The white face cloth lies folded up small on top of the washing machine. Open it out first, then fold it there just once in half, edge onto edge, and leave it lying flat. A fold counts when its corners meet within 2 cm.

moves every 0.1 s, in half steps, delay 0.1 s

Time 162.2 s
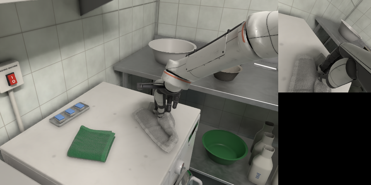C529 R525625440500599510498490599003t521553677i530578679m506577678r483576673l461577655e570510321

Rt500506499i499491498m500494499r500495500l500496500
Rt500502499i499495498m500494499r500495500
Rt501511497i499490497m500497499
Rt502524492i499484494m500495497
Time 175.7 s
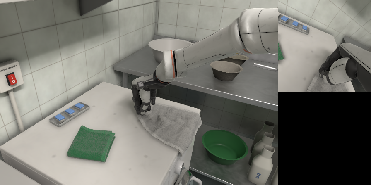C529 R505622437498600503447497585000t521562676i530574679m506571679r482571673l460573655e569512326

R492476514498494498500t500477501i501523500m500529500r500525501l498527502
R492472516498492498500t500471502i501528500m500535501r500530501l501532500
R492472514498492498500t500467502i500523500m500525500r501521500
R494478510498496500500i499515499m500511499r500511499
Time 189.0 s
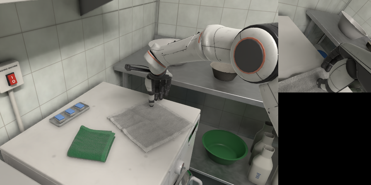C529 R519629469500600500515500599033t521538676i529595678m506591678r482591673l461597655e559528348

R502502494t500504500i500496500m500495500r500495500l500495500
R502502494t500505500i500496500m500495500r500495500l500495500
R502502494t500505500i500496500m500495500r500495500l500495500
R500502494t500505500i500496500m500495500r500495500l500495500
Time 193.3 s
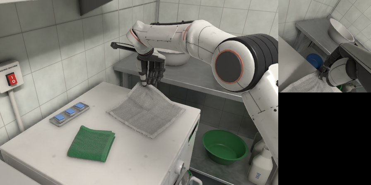C529 R509609477502600505534494594000t522556677i530576679m506572679r482570673l461573655e552535351

R472476468502520500500
R468474462502524498500
R464476458500526498500
R460484454500526498500
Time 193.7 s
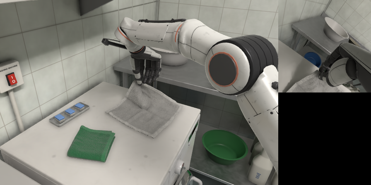C529 R503604471503600507548493587000t522556677i530576679m506572679r482570673l461573655e546536348

R462492454502524498500
R464498456502522498500
R468500460500520498500
R476500470500514498500
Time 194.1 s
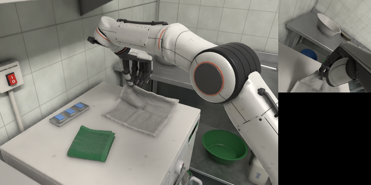C529 R494603461505600508563491577000t521556677i530576679m506572679r482570673l461573655e539540347

R488500480500510498500
R496498490
R500498496
hold
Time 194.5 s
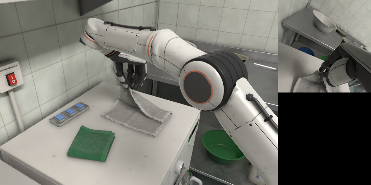C529 R491603458507599508568489573000t521556677i530576679m506572679r482570673l461573655e537543347

hold
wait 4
R498500494
R490504490500502500500
R478510482502504500500
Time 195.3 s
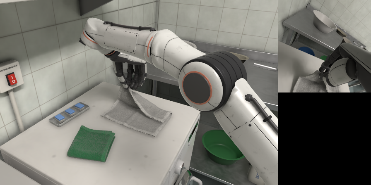C529 R491603457507599508568490573000t521556677i530576679m506572679r482570673l461573655e536543347

R470516476502506500500
R464518470502506500500
R462522472504506500500
R462524472504506500500
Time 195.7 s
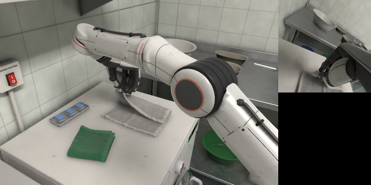C529 R483607452507599509571488570000t521556677i530576679m506572679r482570673l461573655e531547345

R468528474502506500500
R472530476502504502500
R476532480504504502500
R478528480
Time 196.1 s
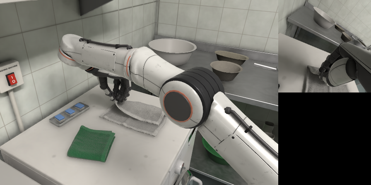C529 R476614447507599511573487567000t521556677i530576679m506572679r482570673l461573655e526551344

R482526482502502500500
R486518488502502502500
R492510492
hold
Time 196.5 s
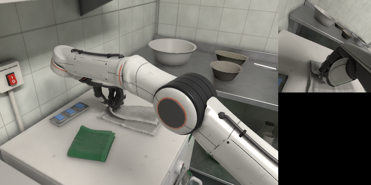C529 R471619445507599513575486565000t521556677i530576679m506572679r482570673l461573655e524554343

R502498496500500500500
hold
hold
hold
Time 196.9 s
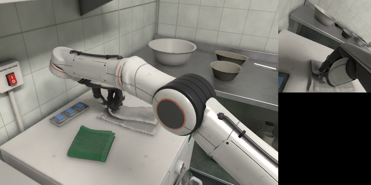C529 R471620444507599513575486565000t521556677i530576679m506572679r482570673l461573655e524554343

R502500498
R500504494
R496510488498498498500
R492512484496496496500
R490514482496496496500
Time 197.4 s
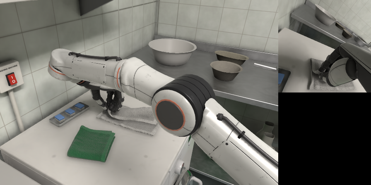C529 R470622442509599512573486566000t521556677i530576679m506572679r482570673l461573655e523555343

R490514482496496498500
R494510486
R498506490498500500500
hold
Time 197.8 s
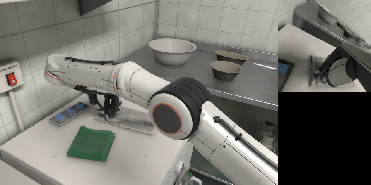C529 R468625439510599510572486568000t521556677i530576679m506572679r482570673l461573655e522556342

hold
hold
hold
hold
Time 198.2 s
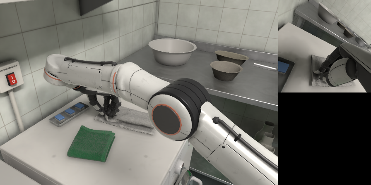C529 R468625439510599509572487568000t521556677i530576679m506572679r482570673l461573655e522556342

hold
Rt504535485i498479491
Rt503521491i499491495m500499497r499509501l499508501
Rt501492498i499513499m500511497r499523501l498522502
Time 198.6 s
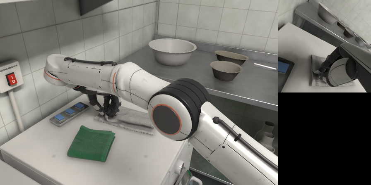C529 R468625439510599509572487568000t522557677i531577679m506573679r482572673l460575656e522556342

Rt500471501i498524500m500528501r500529501l500533500
Rt500466501i499530500m500532500r501528500l501525499
Rt499475501i500520500r501515499l503512498
Rt500492499i500508499m500509499r501507499l501506499
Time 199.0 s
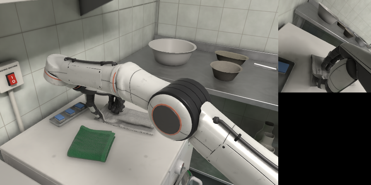C529 R468625439510599509572487568057t521527677i530606678m506605678r482605674l461606656e522556342

Rr500502499
Rt500501500i500499500
hold
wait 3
R500498496
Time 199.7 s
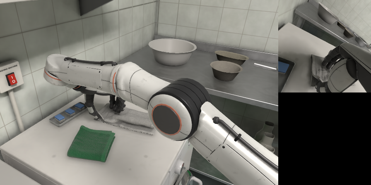C529 R468625439510599509572487568059t521526676i530606678m506606678r482607673l461610655e522556342

R496498490
R490498484498500500500
R486496480498500502500
R484492478496500504500
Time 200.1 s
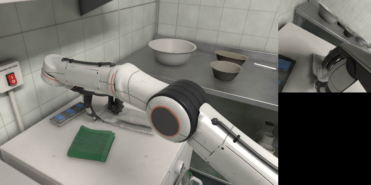C529 R465625437509599509572488568059t521526676i530606678m506606678r482607673l461610655e521556341

R486484476496498506500
R494470480494494506500
R506458486494490506500
R520458492496482504500
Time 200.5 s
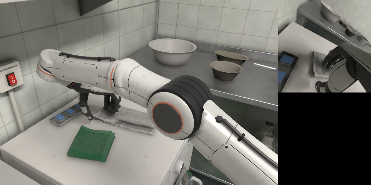C529 R463620432505600505570493571059t521526676i530606678m506606678r482607673l461610655e523550339

R528460492498474502500
R536464490498470502500
R542468490500468500500
R552476490500466500500
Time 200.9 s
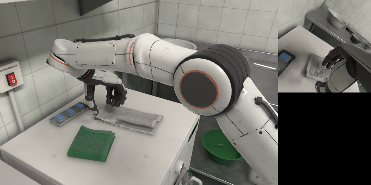C529 R470612431503600504552495585059t521526676i530606678m506606678r482607673l461610655e535531332

R558484488500466500500
R566490488500466502500
R572496488500466500500
R574498488500468500500
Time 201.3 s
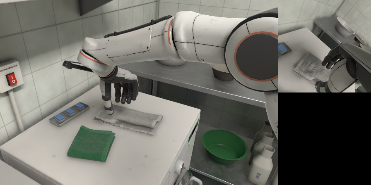C529 R484611429502600505527495596059t521526676i530606678m506606678r482607673l461610655e551517324

R572498488500468500500
R572496488502468500500
R572496488502468500500
R574498488500468500500
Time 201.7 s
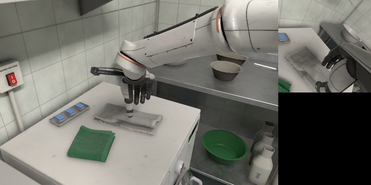C529 R499611426500600506502494600059t521526676i530606678m506606678r482607673l461610655e565509315

R574498488500468500500
R568498490500468500500
R564498490498472500500
R548498494498480500500
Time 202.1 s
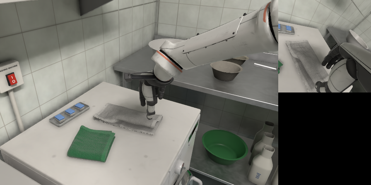C529 R515611424499600505476495597059t521526676i530606678m506606678r482607673l461610655e576505308

R530496496500488500500
R514498498500494500500
hold
hold
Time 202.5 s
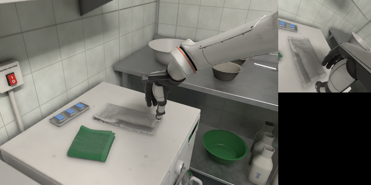C529 R518610423498600505471495596059t521526676i530606678m506606678r482607673l461610655e578505306

hold
R500500496498506500500r500499500l500499500
R498502496498512500500t500504500i500498500m500499500
R494504496496520500500t500501500i500499500
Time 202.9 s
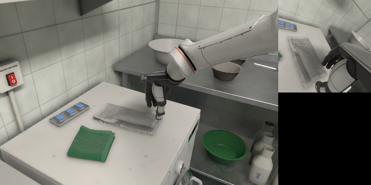C529 R518611423498600504476496597058t521527676i530606678m506606678r482606673l461609655e577505307

R490508494494528500500t500505500i500498500
R488510494492532500500t500499500i500501500
R490510492492532500500i500501500
R490508494492534500500i500501500
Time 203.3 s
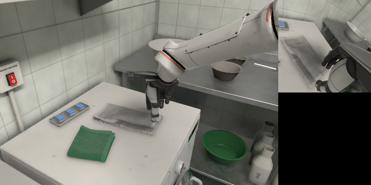C529 R515613422498600499499501600056t521529676i530605678m506606678r482606673l461609655e573506310

R490510492492534500500
R490510494492532498500
R492510492492530498500
R494506494494520500500
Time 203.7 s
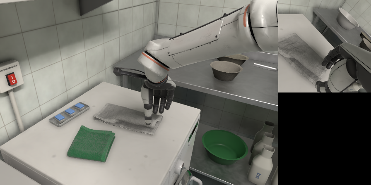C529 R512616420498600493527508596057t521528676i530606678m506605678r482606673l461609655e568508315

R496504496496512500500
R500500498498506500500
hold
hold
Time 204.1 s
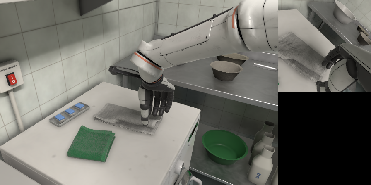C529 R512616420497600492531509595057t521528676i530606678m506605678r482606673l461609655e567509316

R502514500t500502500i500497500m500498500r500497500l500497500
R502530500t500505500i500495500m500495500r500495500l500495500
R504538498i500495500r500495500l500495500
R504538498t500504500i500495500m500495500r500495500l500495500
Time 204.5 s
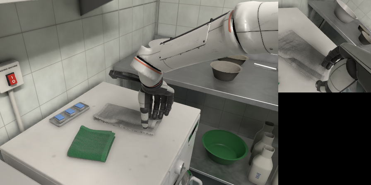C529 R512622420497600491530509595048t522532676i530601678m506601678r482602673l461604655e565510318

R502530498t500503500i500495500m500495500r500495500l500495500
R502516500t500503500i500495500r500495500l500495500
R502506502t500504500i500495500m500496500r500495500l500495500
R504502502t500504500i500495500m500496500r500495500l500495500
